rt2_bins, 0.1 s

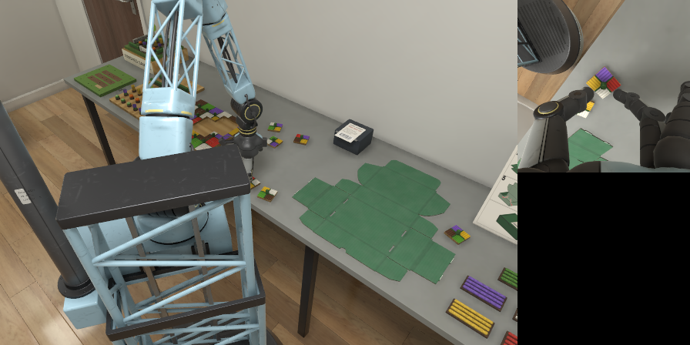R 453 -266 63, -1 0 -100, 95 -31 -1, 34, tips 0 -30 176, 30 125 156, 0 27 178, -30 125 157. Base. Camera -589 -61 999, 73 -17 -66, -24 -97 -2

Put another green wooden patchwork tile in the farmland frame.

0 128 128 124 128 128 128 207 128 131 128 128 128 128 128 125 128 128 128 128 128 128 128
